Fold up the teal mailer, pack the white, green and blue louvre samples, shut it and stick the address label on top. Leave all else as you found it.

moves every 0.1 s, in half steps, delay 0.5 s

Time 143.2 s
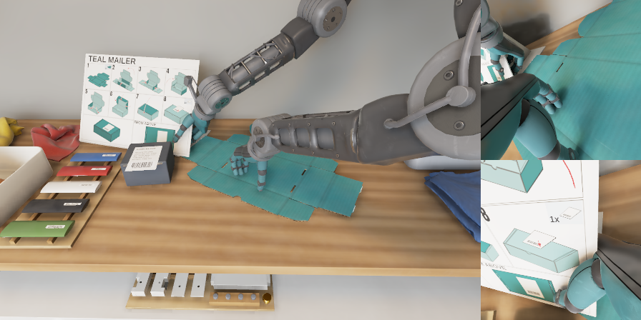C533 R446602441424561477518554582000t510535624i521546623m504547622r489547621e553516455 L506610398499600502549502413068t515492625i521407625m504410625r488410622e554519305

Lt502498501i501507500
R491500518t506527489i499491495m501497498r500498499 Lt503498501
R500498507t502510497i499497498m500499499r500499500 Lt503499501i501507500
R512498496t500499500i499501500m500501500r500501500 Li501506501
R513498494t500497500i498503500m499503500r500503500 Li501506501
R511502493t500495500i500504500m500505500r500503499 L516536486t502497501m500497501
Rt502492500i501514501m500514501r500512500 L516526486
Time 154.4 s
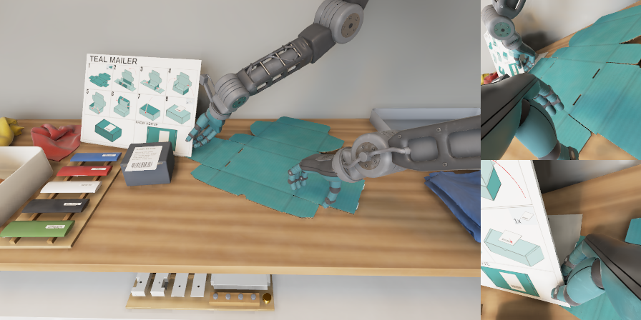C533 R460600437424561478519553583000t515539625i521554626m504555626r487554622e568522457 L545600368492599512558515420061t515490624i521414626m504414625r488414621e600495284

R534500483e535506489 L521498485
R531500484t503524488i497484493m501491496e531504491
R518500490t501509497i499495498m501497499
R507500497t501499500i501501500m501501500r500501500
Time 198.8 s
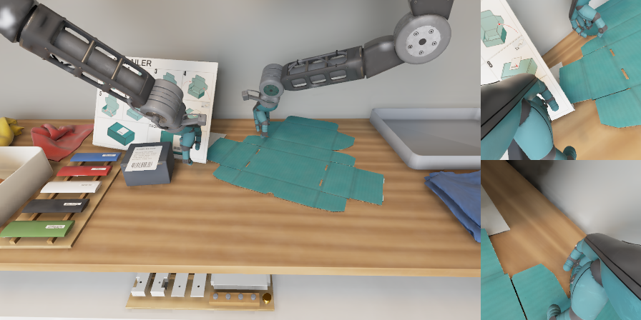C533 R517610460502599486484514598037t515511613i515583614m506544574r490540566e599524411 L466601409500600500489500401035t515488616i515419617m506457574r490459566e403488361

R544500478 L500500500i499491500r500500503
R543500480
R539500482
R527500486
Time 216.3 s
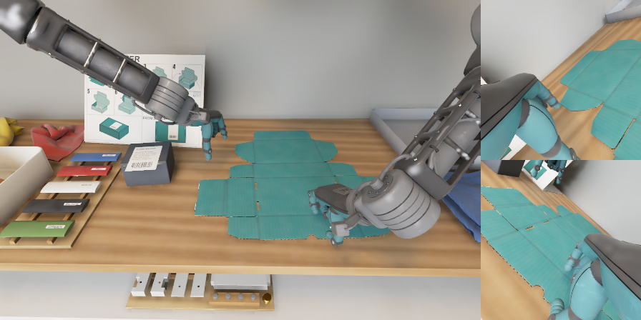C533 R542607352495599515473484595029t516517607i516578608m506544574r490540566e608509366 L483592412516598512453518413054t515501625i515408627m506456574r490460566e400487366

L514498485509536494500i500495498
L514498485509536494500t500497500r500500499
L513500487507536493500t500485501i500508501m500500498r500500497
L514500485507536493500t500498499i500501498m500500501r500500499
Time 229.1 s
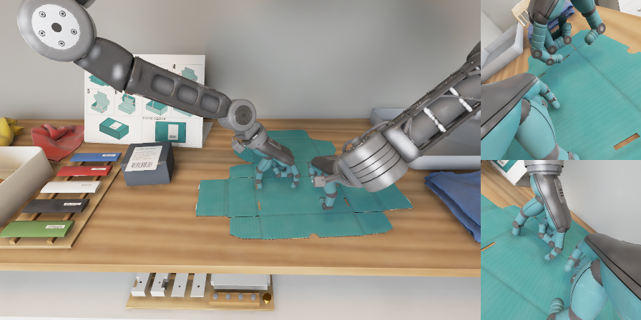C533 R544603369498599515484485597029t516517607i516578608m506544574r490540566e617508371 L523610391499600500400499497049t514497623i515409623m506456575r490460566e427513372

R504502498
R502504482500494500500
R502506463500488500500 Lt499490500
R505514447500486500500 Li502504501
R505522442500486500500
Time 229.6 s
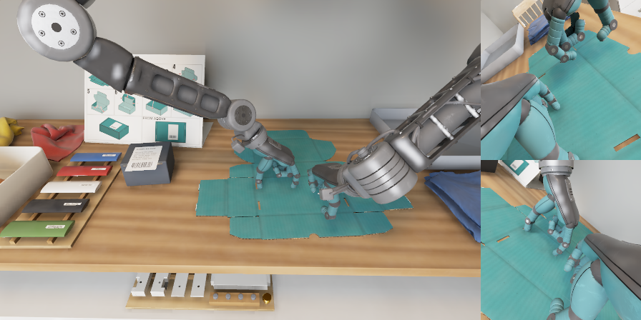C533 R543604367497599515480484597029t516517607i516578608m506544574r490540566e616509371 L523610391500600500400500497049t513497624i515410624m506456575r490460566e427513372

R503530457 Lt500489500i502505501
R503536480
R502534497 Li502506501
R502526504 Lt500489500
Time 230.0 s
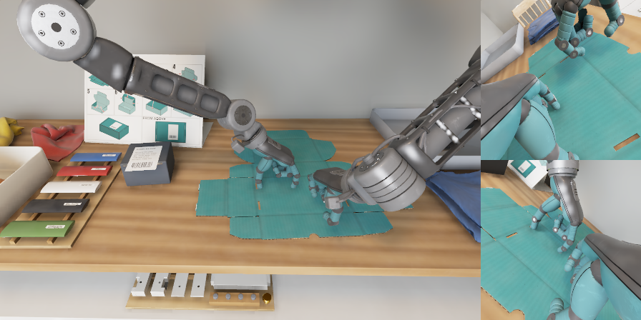C533 R544605360496599515474484595029t516517607i516578608m506544574r490540566e614509369 L523610391500600500400500497049t514497623i515409624m506456575r490460566e427513372

R502518508 Lt499488500
R502512513 Li501507502
R502506515
R503504518 Li502508501
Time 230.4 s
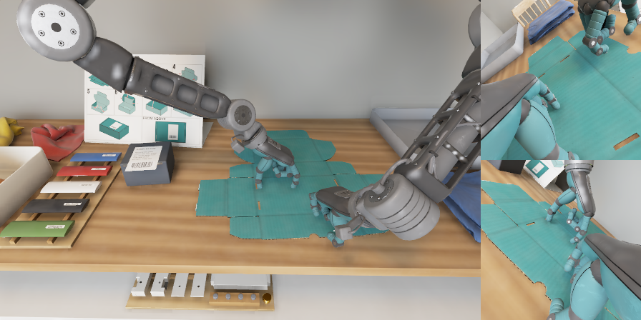C533 R544612354495599515471484594029t516517607i516578608m506544574r490540566e607510368 L523610391500600500400500497049t514496623i515409624m506456575r490460566e427513372

hold
Li502509501
Rt499500500
hold
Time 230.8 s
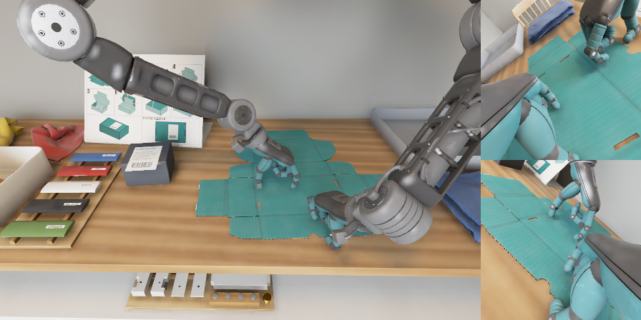C533 R543614356495599515471484594029t516517607i516578608m506544574r490540566e606511369 L523610391500600500400500497049t513496623i514409624m506456575r490460566e427513372

Li503510501
R503506514t499501500
R504506517
R503506521t498501500e503508514 Li503511501
R502506523t498502499e502508515 Lt500487499
R503506525t497503499e502506513
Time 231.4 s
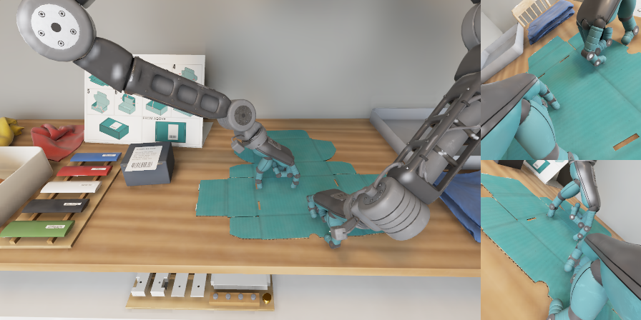C533 R543614357495599514470485594030t517516607i516578608m506544574r490540566e607511369 L523610391500600500400500497049t513497623i514409624m506456575r490460566e427513372

R502506527e502502508
Rt496505499 Li503512502
hold
Rt495506498 Li503513502
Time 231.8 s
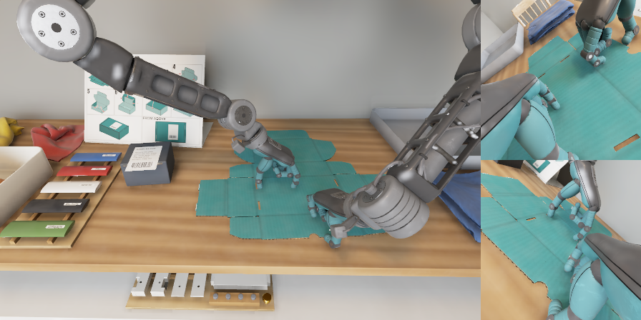C533 R544614357495599513470486594032t518514607i516578608m506544574r490540566e608512370 L523610391500600500400500497049t513497623i515409623m506456575r490460566e427513372

Rt495507497 Li503513501
Rt495508497
R502506527
R502502527t495508497 Li503514501
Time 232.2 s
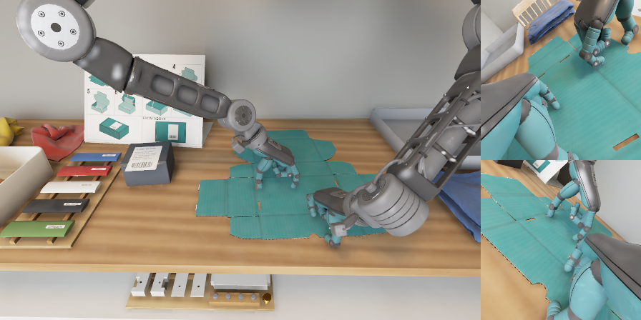C533 R544614357495599513470486594032t518513608i516578608m506544574r490540566e608512371 L523610391500600500400500497048t513496623i515409624m506456575r490460566e427513372

R502500527t495508496
R500498526t495508496
R498498522t496508495
R500498523t496508495 Li505515501
R499498525
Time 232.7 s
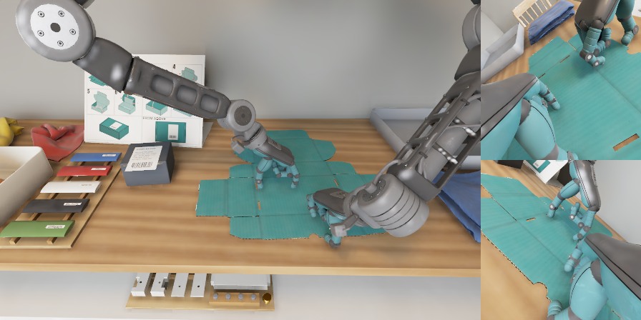C533 R544614357495599513470486594031t517514608i516578608m506544574r490540566e608512371 L523610391500600500400500497047t513495623i514409624m506456575r490460566e427513372

Li505515500
Rt497507495 Li505516500
Rt497507494
hold
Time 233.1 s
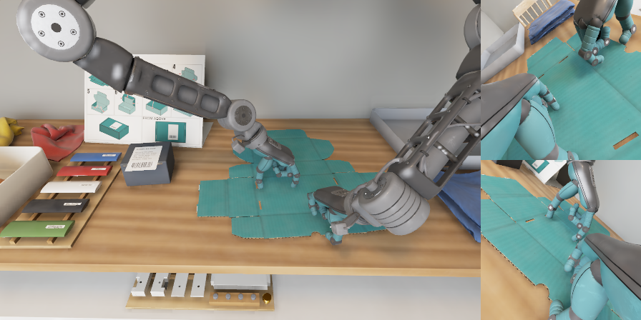C533 R544613358495599514470486594030t516516608i516578608m506544574r490540566e609511371 L523610391500600500400500496047t513495623i513409624m506456575r490460566e427513372

R497500524503498499500 Li506516501
R498498527504494500500
R498498527 Li506517501
R496498528t497505495
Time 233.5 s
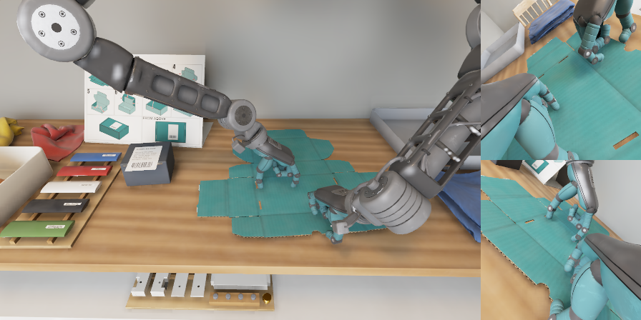C533 R544613358495599514470486594029t515516608i516578608m506544574r490540566e609511371 L523610392500600500400500496047t514495623i514410623m506456575r490460566e427513372

R495498527
R496496528
R496496528t497504495
R495496527
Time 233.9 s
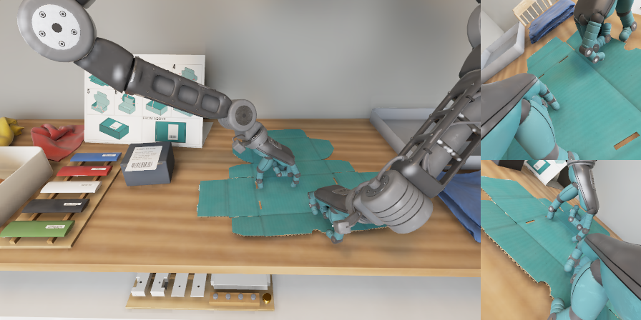C533 R544612357495599514468485593028t516518607i516578608m506544574r490540566e610511371 L523610392500600501400500496047t514495623i514410623m506456575r490460566e427513371

R495496527
R495496527 Lt500490500
R494496529t497503496 Li503513501
R494496529 Li503512501
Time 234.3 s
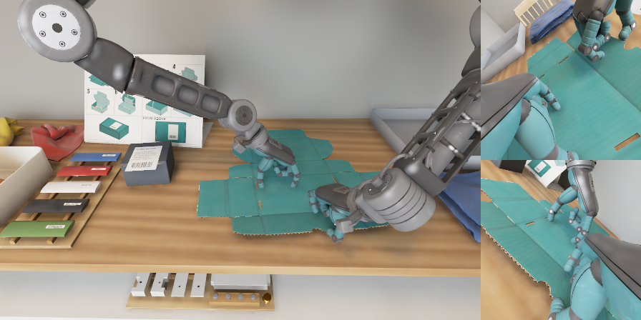C533 R544611358495599514468485593028t516518606i516578608m506544574r490540566e612511371 L523610392500600500400500496045t513494623i516412624m506456575r490460566e427513372

Li503511501
R495502527t497503497 Li503510501
Rt497502497 Li503509501
hold
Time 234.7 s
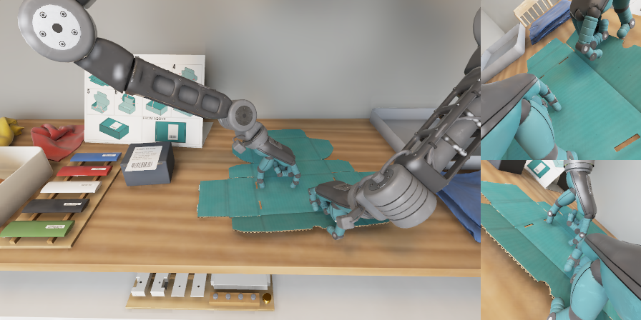C533 R544610358495599514467485593028t516518606i516578608m506544574r490540566e613510371 L524610392500600500400500496043t513494623i516414624m506456575r490460566e427513372

Li502508501
R496500528
R497494531 L482540496499504509500i502507501
R496492533
R498492534503500499500 Li503506501
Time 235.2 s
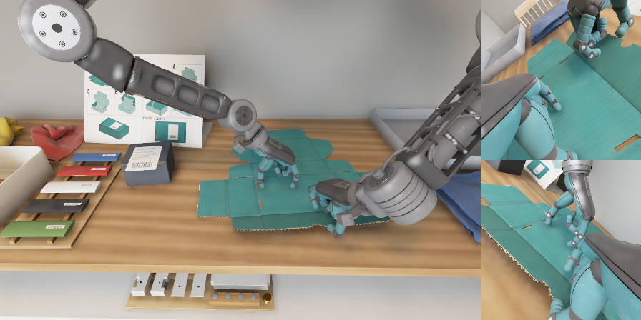C533 R544609358495599514468485593029t516517606i516578608m506544574r490540566e613510371 L524610391501600500400501496043t513494623i516414624m506456575r490460566e427513372

R498492537
R497490538 Li503505501
R498490541 Li503505501
R499490544 Li503504501
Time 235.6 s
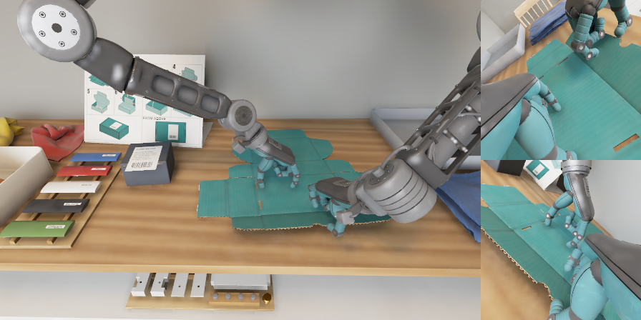C533 R544607359495599514467485593029t516516607i516578608m506544574r490540566e615510372 L524610391501600500400501496043t512493623i515414624m506456575r490460566e427513372

R500488549
R501488555 Li503503501
R501492562
R501496567t497501498
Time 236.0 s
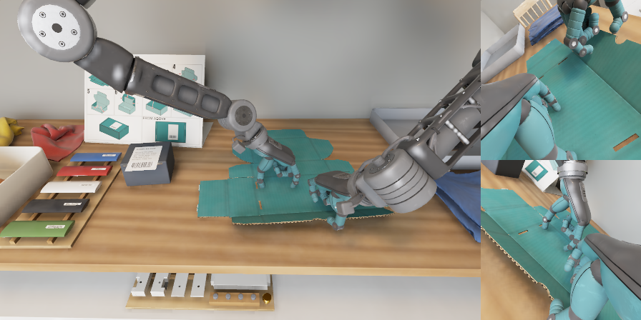C533 R544604361495599513467486593029t516516607i516578608m506544574r490540566e618509373 L524610391501600500400501497043t512493623i515413624m506456575r490460566e427513372

R502504572504508500500 Li503503501
R505514571504516500500t498497500
R511524566503524499500t499495501 Li502502501
R515530556503530499500t500493501
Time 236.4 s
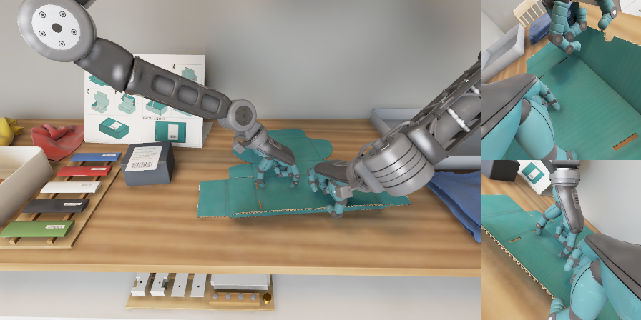C533 R544599366495599513467486594026t516519605i516578608m506544574r490540566e623507375 L523610391500600500400500497043t512493623i515413624m506456575r490460566e427513372

R515534547503534499500t500491502
R506528544503534499500 Lt500493501i501502502
R506530536500526500500t501495500
R505532529500518500500
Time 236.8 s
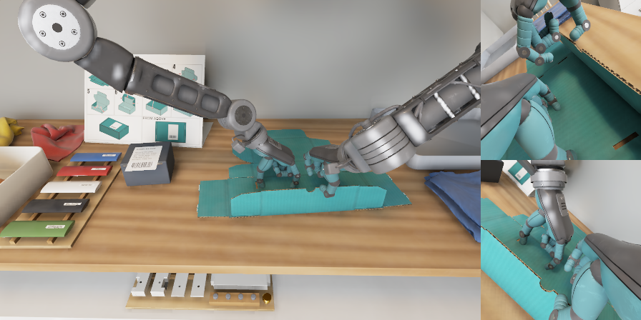C533 R543598378496599514475485596022t514524604i516578608m506544574r490540566e624508377 L523610391500600500400500497043t513492623i516412623m506456575r490460566e427513372

R505540529503514499500t503497500e474518512
R505540526t504497500 Li502501501
R507526516506498499500t506496500 Lt501493500i502500501
R508510503507488500500t508495501
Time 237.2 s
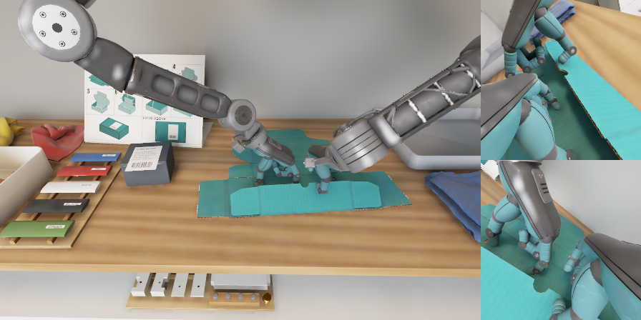C533 R545604387499599515498485599029t513516606i516578608m506544574r490540566e619510376 L523610391500600500400500497043t513492623i516412624m506456575r490460566e427513372

R506494487507482500500t508495501
R503480469507480500500t507495500 Li503499501
R499478448504480500500t505496500 Li502499501
R500482443502480501500
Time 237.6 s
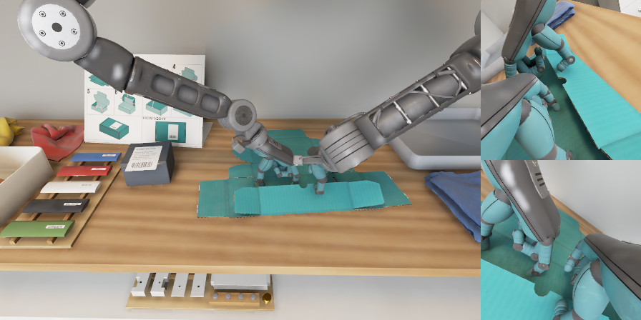C533 R545606388500599512505488599027t510518606i516578608m506544574r490540566e617511376 L523610391500600500400500497043t512492623i514413624m506456575r490460566e427513372

R501494446502482501500t500499499
R501504449502484501500t499500499
R501512453500484500500t498500499
R504512460500486500500t497502499
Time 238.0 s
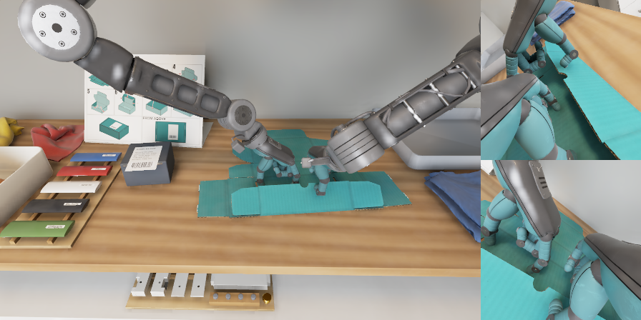C533 R545603384499599515493485599031t519514607i516578608m506544574r490540566e620509376 L523610391500600500400500497042t513491623i515412624m506456575r490460566e427513372

R503508476500492500500t497502499 Li501499501
hold
hold
Lt500495501
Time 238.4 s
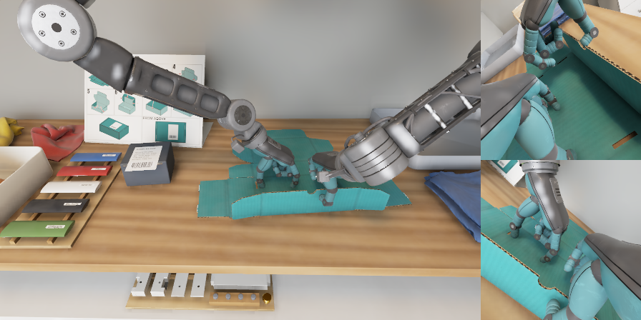C533 R545602373497599516480484597031t520514607i516578608m506544574r490540566e619509374 L523610391500600500400500497042t513491623i515411624m506456575r490460566e427513372

R507500500
R525502501498500499500 L486536496
R550502503497500498500 L486532496
R578504504494500499500
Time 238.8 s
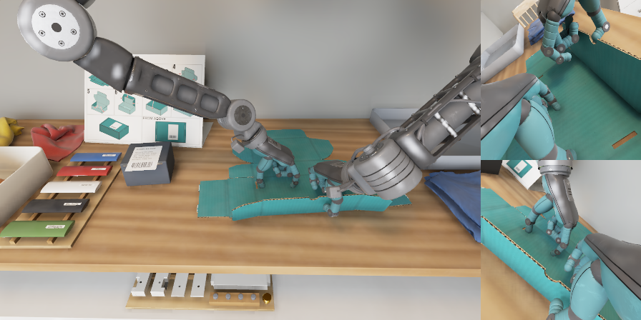C533 R545604369496599516475484596029t516517607i516578608m506544574r490540566e619509373 L523610391500600500400500497042t512491623i515411624m506456575r490460566e427513372

R594504504494500499500 Lt500497501
R607506505494500499500 Lt500498501
R605504506494498499500e559470534 Lt500498500
R580504515496490500500 Lt500499500i502501500
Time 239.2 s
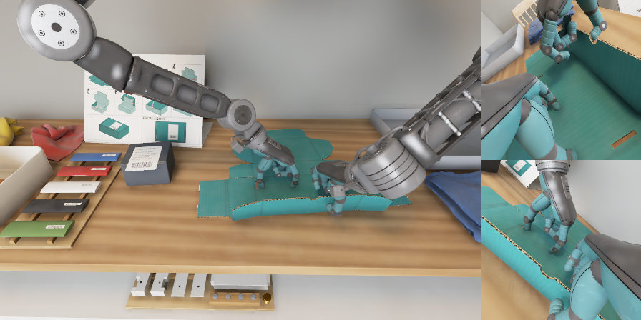C533 R550604369497599514475485596029t516517607i516578608m506544574r490540566e622507374 L523610391500600500400500497041t512490623i515410624m506456575r490460566e427512372

R550502526498478499500 Lt500499500
R519502533500468500500 Lt500499500
R503502533500464500500 Lt499500500
R492502535500462500500 Li501501501
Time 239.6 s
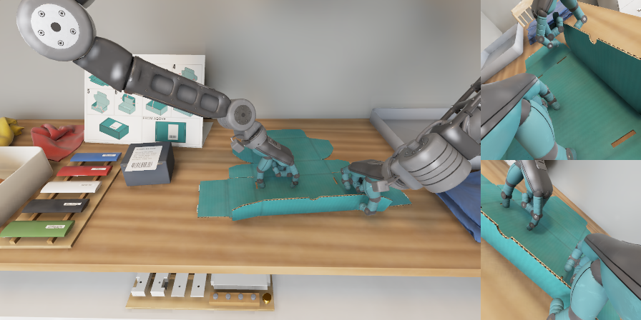C533 R570605370497600509475490596029t516517607i516578608m506544574r490540566e635501380 L523610391499600500400499497041t512490624i515410624m506456575r490460566e427512372

R486500534500462500500
R484502530500462500500t499500500 Li501501502
R480504525500462500500
R475506522500462500500
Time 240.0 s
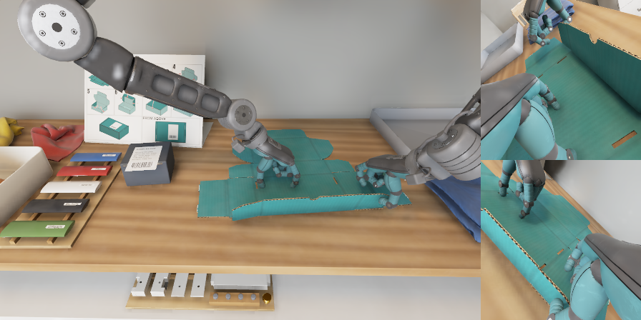C533 R576605376496600508456491589029t516517607i516578608m506544574r490540566e643497388 L523610391499600500400499497042t513491623i515411623m506456575r490460566e427513372

R471508520499462502500
R470508514499462502500 Lt500500501
R470504507500462500500
R466502502500462500500
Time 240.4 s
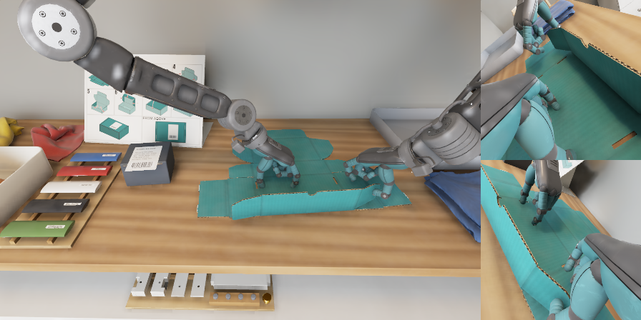C533 R573605382495600507433491574029t516516607i516578608m506544574r490540566e646495396 L523610391500600500400500497042t512491623i515411624m506456575r490460566e427512372

R463500498499462502500
R462500493499462502500t501500500
R463500484500462500500e489514521 Lt499501500i502499500
R460500477500462500500
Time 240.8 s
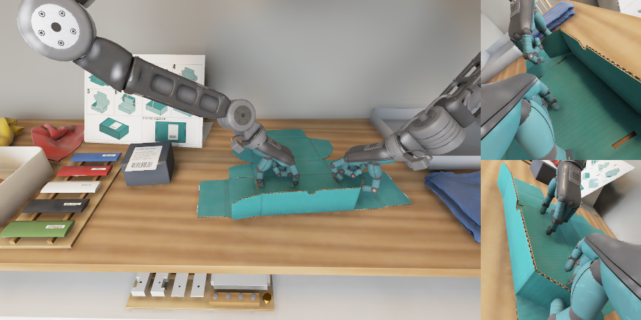C533 R567606385493600505415491552029t515516607i516578608m506544574r490540566e647496401 L523610391500600500400500497042t512491623i515411624m506456575r490460566e427512372

R460500473499462502500
R462500462499464502500
R463500453499468502500 Lt499501500
R467500451497476501500t504503499m500498499
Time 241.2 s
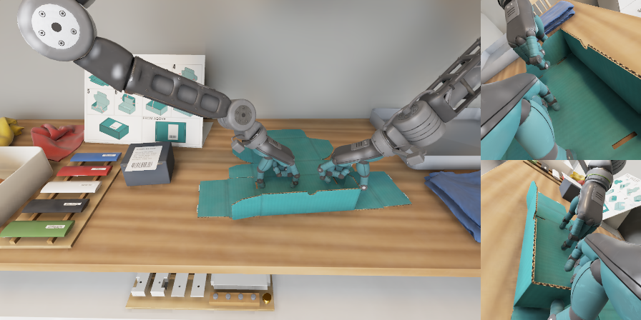C533 R559606383492600503404491527029t516516607i516578608m506544574r490540566e645498405 L523610391500600500400500497042t512491623i515412624m506456575r490460566e427512372

R477500457497484501500t507504498m500498499 Li501498501
R499502490500496500500t505503499m500499499
R515500521500506500500 Lt499502501
R525500539498512499500
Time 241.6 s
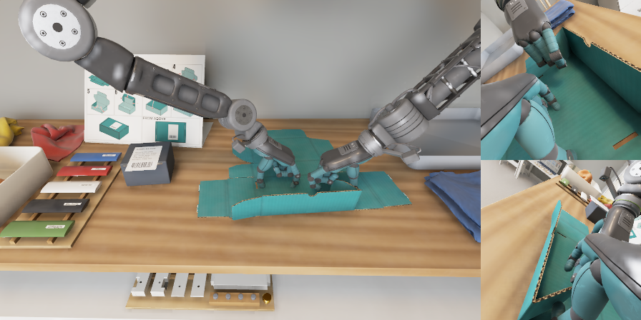C533 R552606377491600501400491500033t511513608i516578608m506545576r490540566e641502408 L523610391500600500400500497043t513492623i515412623m506456575r490460566e427512372

R530500540498514499500t500500499
R533502534500514500500t499500500
R535502527500512500500t498499500e521480497
R536500518500512500500e518480497 Lt499503500
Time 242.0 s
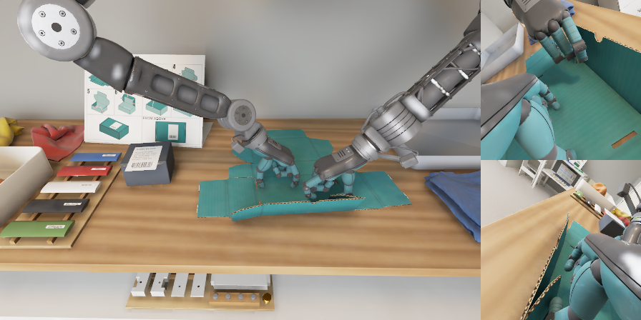C533 R550606374491600500401491495028t518518606i516578608m506543574r490540566e640503408 L523610391500600500400500497042t512491623i515411623m506456575r490460566e427512372

R536500511502512501500e517482496 Li501498501
R537500502500510500500t499499500
R532502501500510500500 Lt498503500
R521500501
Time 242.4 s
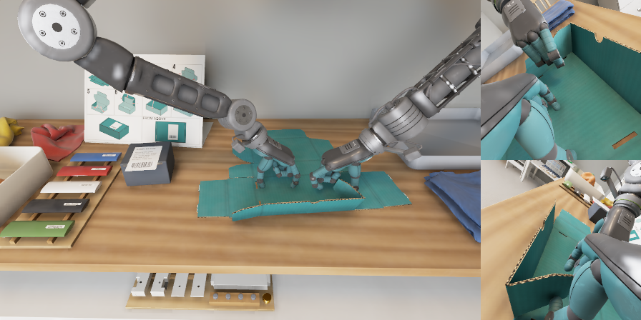C533 R557607381492600500400492505028t518518606i516578608m506543574r490540566e645499408 L523610391500600500400500497042t512491623i515411624m506456575r490460566e427513372

Lt499504500
L485532498i502497501
hold
Lt499504501
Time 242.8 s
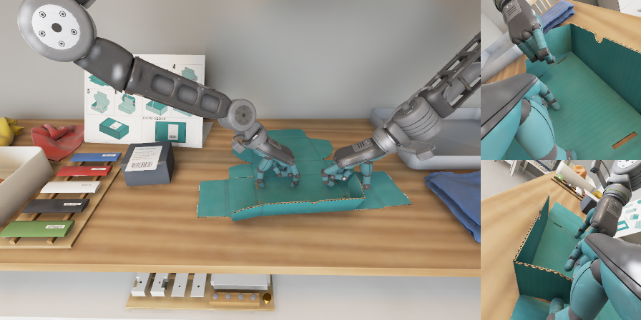C533 R564606382491600501401491512029t516517607i516578608m506543574r490540566e648495407 L523610391500600500400500497042t512491623i515412624m506456575r490460566e427513372

hold
R498500499 Li501496501
hold
R498502499 Lt498505500
hold
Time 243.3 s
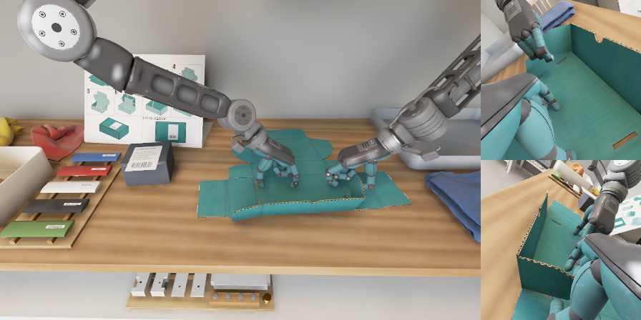C533 R565606382491600501401491513029t516517607i516578608m506543574r490540566e648495407 L523610391500600500400500497043t512492623i515412624m506456575r490460566e427513372

R500500500 Lt498506500
Li501495500
R506496506501494503500 Lt498506500i502495500
R517492518501484506500 Lt498507499i502494500
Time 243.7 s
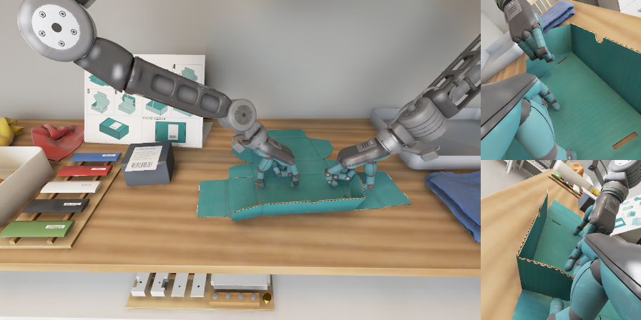C533 R565606382491600501401491513029t516517607i516578608m506543574r490540566e648495407 L523610391500600500400500497042t512491624i515412624m506456575r490460566e427513372

R530490535500474507500
R536490553499468509500
R536496567500468507500 Lt498508500
R531506576501474503500e496482587 Lt498509500
R524512579499480502500e483488591
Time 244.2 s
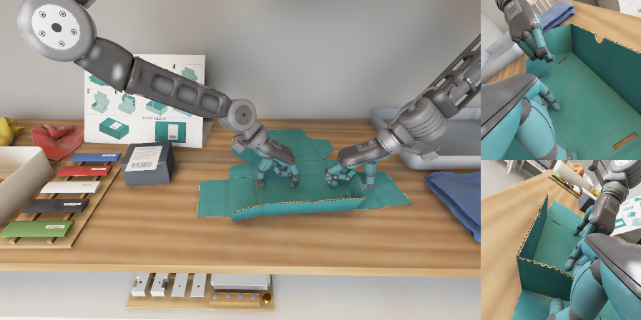C533 R565606383490599501401490510029t516517607i516578608m506543574r490540566e649494409 L523610391500600500400500497042t512491624i515412624m506456575r490460566e427513372

R520516581497482501500 Lt497510500i501493500
R522518589500480500500
R520522574501484498500 Lt497510499
R513530548498490499500
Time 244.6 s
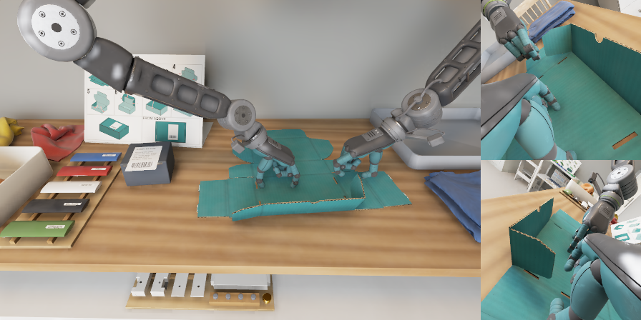C533 R572604394485599499402485489029t516517607i516578608m506543574r490540566e651489425 L523610391500600500400500497043t512492623i515412624m506456575r490460566e427513372

R502534520 Li501492500
R497532508500498500500 Lt503501500
R501522498 Lt504498501
Lt505497501i502495501
